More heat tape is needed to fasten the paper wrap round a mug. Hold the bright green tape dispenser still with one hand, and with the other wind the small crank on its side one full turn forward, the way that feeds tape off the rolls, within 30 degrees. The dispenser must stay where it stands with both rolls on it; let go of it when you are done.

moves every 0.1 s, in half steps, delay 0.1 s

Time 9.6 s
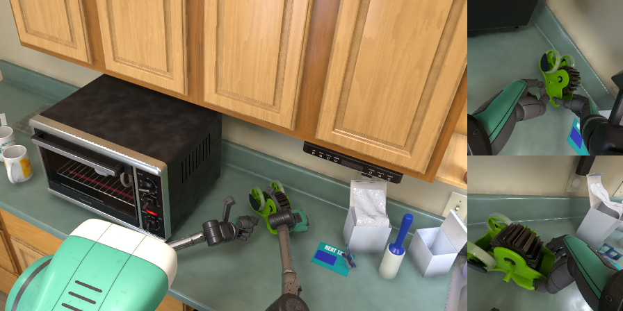C539 R558805523479589541589500545061t515509624i521585625m504585625r488585622l472585609e543765406 L536795505592537510527456414000t533422594i528390622m506460564r490462559l478462555e420790458

Rt500515499i500493500m500498500r500499500 L513500501e508492505
Rt501526496i499487499m500495499r500498500 L509498501
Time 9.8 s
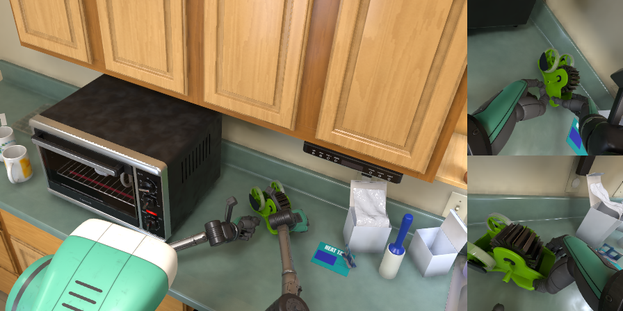C539 R558805523479589541589500545061t515509624i521585625m504585625r488585622l473583609e543765406 L537795505592537510527456414000t533422594i528390622m506460564r490462559l478462555e421789458

Rt502531495i499484499m500492499r500496500 L505500502498500501500
Rt502529495
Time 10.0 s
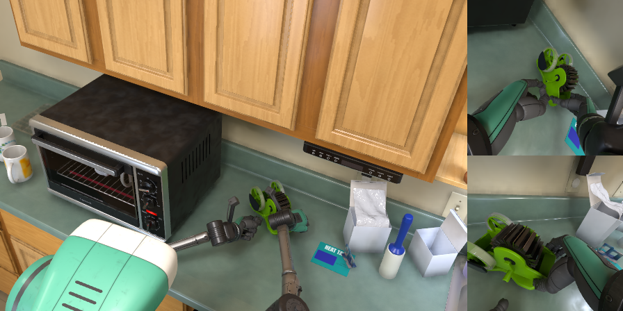C539 R558805523479589541589500545059t515511624i521585625m504585625r488585622l473582610e543765406 L538795505592537510527456414000t533422594i528390622m506460564r490462559l478462555e422789458

Rt502530494i500482498m500490498l500498500
hold
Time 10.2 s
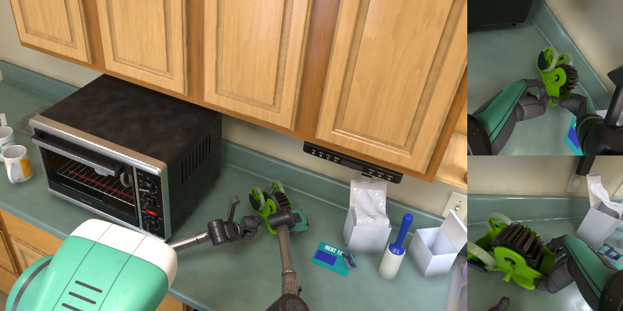C539 R558805523479589541589500546058t515511624i521584625m504585625r488585622l473581610e543765406 L538795506592537510527456415000t533422594i528390622m506460564r490462559l478462555e422789458

hold
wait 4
L510500503
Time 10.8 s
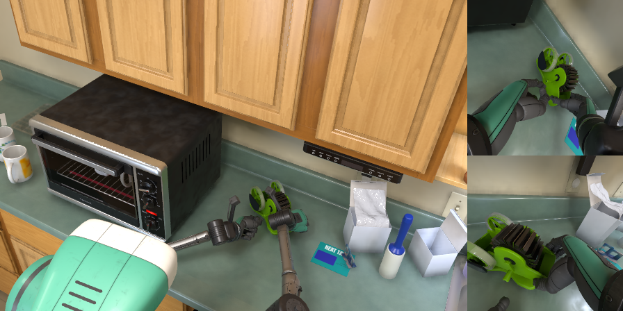C539 R558805523479589541589500546058t515511624i521584625m504585625r488585622l473581609e543765406 L538795506592537510527456415000t533422594i528390622m506460564r490462559l478462555e422789458

L519502505502502499500
L528502506
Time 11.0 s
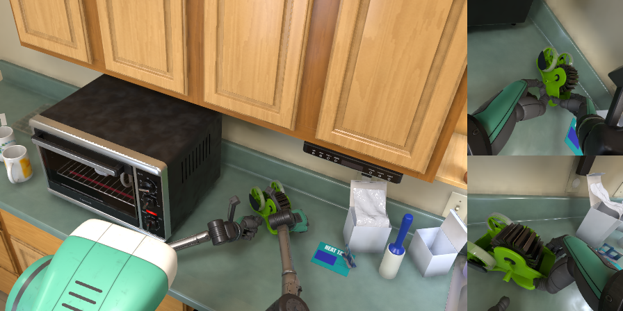C539 R558805523479589541589500546058t515511624i521584625m504585625r488585622l473581609e543765406 L540795506592537509527456414000t533422594i528390622m506460564r490462559l478462555e424788458

L530502510
L523498510
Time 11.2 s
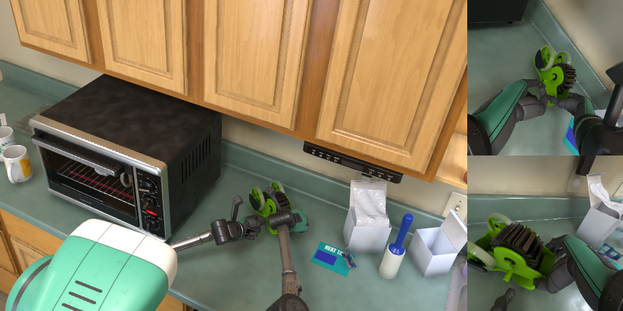C539 R558805523479589541589500546058t515511624i521584625m504585625r488585622l473581609e543765406 L543796507592537509526456414000t533422594i528390622m506460564r490462559l478462555e427787458

L516498507
L507504506
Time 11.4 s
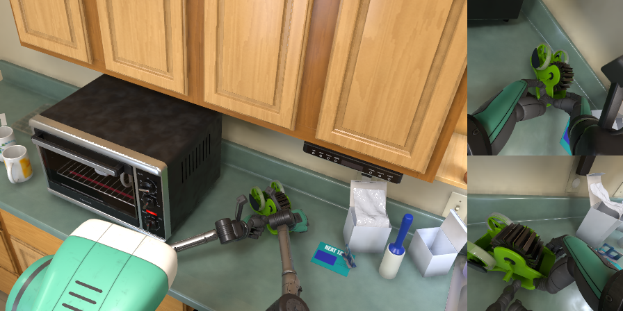C539 R558805523479589541589500546058t515511624i521584625m504585625r488585622l473581609e543765406 L545796508592537509526456414000t533422594i528390622m506460564r490462559l478462555e429786458

L498510507
L492512512
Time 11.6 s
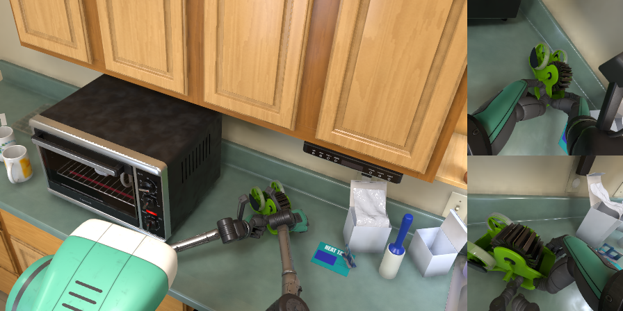C539 R558805523479589541589500546058t515511624i521584625m504585625r488585622l473581609e543765406 L546796509592537509526456414000t533422594i528390622m506460564r490462559l478462555e429786458

L491514516
L490510519
